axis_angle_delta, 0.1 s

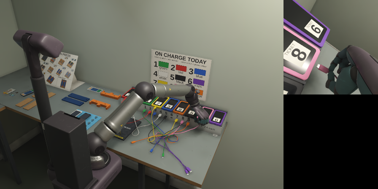R 619 -357 893, -6 8 -100, -7 -100 -7, 0, tips 16 38 107, 19 51 109, 7 44 66, -10 42 59, -21 41 53. Base. Camera -622 -645 1802, 76 43 -49, 49 -87 0

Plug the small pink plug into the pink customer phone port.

position: 0.5 0.1 0.0; rotation: 0.85 -0.50 -0.16 3.2; thumb: 0.4 1.8 -1.1; index: 0.4 -1.6 -1.3; middle: 0.0 0.0 0.0; ring: 0.0 0.0 0.0; little: 0.0 0.0 -0.1
base: 0.0 0.0 0.0
